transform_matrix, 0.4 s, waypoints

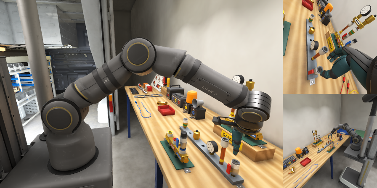R 601 -72 131, -1 0 -100, 71 70 0, 40, tips 13 12 104, 20 65 105, 5 65 106. Base. Camera 195 -430 447, 19 94 -27, 98 -20 -1
matrix: -0.702 0.712 -0.006 0.601 0.712 0.702 0.000 -0.072 0.004 -0.005 -1.000 0.131; gripper: 0.040; thumb: 0.013 0.012 0.104; index: 0.020 0.065 0.105; middle: 0.005 0.065 0.106
base: 0.000 0.000 0.000

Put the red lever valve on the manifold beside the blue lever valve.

matrix: -0.706 0.708 -0.003 0.608 0.708 0.706 -0.001 -0.077 0.002 -0.003 -1.000 0.096; index: 0.019 0.065 0.105; middle: 0.004 0.065 0.106
